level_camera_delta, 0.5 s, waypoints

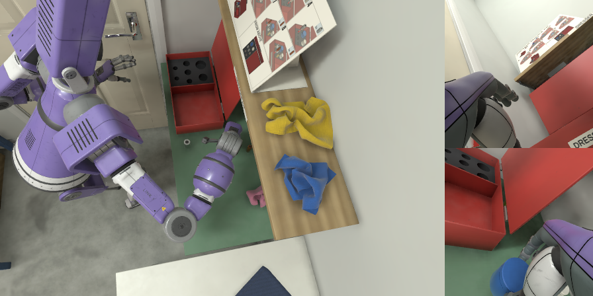R 127 998 423, 1 100 0, 31 0 95, 29, tips 15 17 124, 16 76 126, 6 45 62, -10 43 56. L -294 1012 725, 87 37 32, -35 93 -13, 96, tips 15 12 123, 21 -106 124, 4 -106 125, -13 -107 122. Base. Camera 1113, 10 93 36, 99 -11 0

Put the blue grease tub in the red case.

R420482535501521501485t501515498i501485498m500500500r500500500 L500500500500500500500t500500500i500500500m500500500 B500500500
